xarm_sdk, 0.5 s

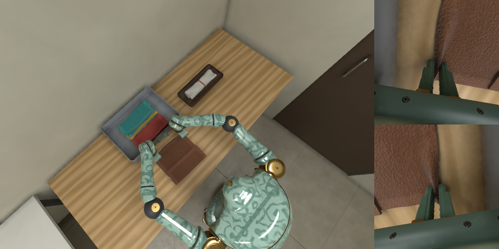R 677 -74 15, -6 2 -100, 100 -4 -6, 10. L 688 133 15, -6 -1 -100, -100 -1 6, 11. Base. Camera 393 121 1180, 24 -22 -94, -72 -69 -2
right.set_servo_cartesian([677.2, -74.0, 14.9, -176.7, -0.9, 87.5])
right.set_gripper_position(77)
left.set_servo_cartesian([687.7, 133.2, 14.5, 176.5, -0.6, -89.3])
left.set_gripper_position(82)
base.move(0.0, 0.0, 0.0)

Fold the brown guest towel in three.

right.set_servo_cartesian([671.9, -74.1, 12.3, -178.3, -0.7, 87.6])
right.set_gripper_position(54)
left.set_servo_cartesian([682.9, 134.1, 11.8, 177.8, -0.2, -89.2])
left.set_gripper_position(59)
base.move(0.0, -0.1, 0.0)
